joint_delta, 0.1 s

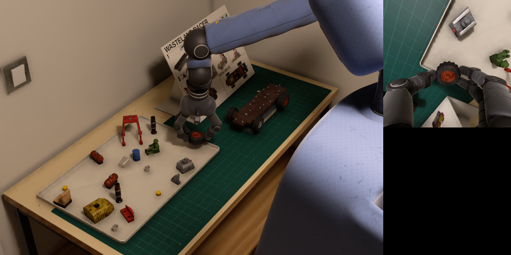R joints 94 38 -112 97 -70 -9 104, 823 -252 62, 15 -8 -99, 70 71 4, 48, tips 0 -35 176, 15 35 178, -15 35 178. Torso joints 788. Base. Camera -300 648 1151, 63 -50 -59, -62 -78 -1

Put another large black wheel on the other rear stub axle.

R510576523524542557508485t500522493i500481495m500482495
